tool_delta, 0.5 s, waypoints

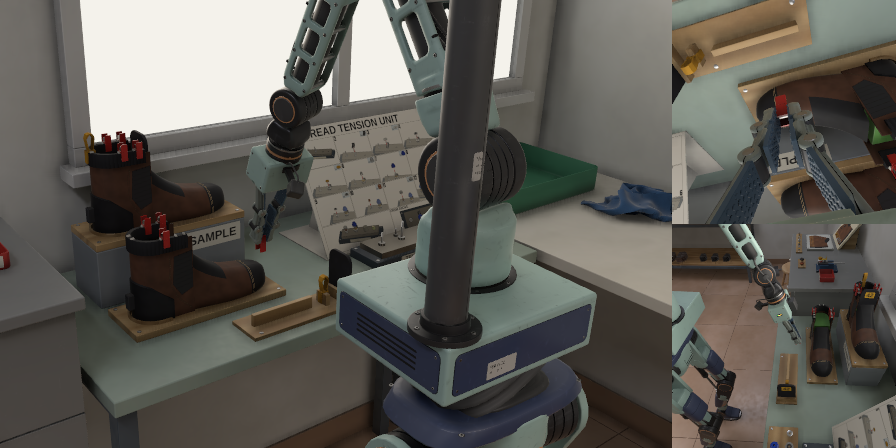R -116 578 1372, -22 93 29, -79 1 -62, 11. Base. Camera 757, 1 38 93, 100 -3 0

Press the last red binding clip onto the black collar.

R435591461500500499489 B500500500
